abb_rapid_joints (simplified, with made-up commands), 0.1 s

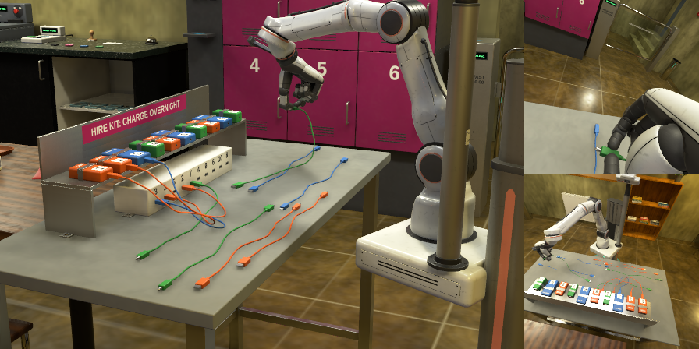R joints -4 17 86 -66 89 81, 673 -99 975, 18 -1 -98, -1 -100 1, 0, tips 23 53 154, 27 80 157, 9 64 89, -14 61 79, -31 59 72. Torso joints 360. Base. Camera -864 1466 1401, 70 -66 -28, -68 -73 0
MoveAbsJ [-3.8,16.8,85.5,-66.0,89.4,81.5], v10, fine, tool0;
g_MoveTo 0.0;
Set_thumb [22.7,52.5,154.2];
Set_index [26.7,80.3,157.5];
Set_middle [9.3,64.2,89.0];
Set_ring [-14.1,60.8,79.1];
Set_little [-31.2,59.3,71.9];
Set_torso [359.8];
Set_base [0.0,0.0,0.0];

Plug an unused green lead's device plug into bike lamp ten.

MoveAbsJ [-7.5,14.2,88.2,-61.5,79.4,75.8], v400, fine, tool0;
Set_thumb [28.2,77.3,140.2];
Set_index [31.3,55.4,140.6];
Set_middle [9.3,64.0,88.8];
Set_ring [-14.2,60.6,79.2];
Set_little [-30.4,59.0,72.3];
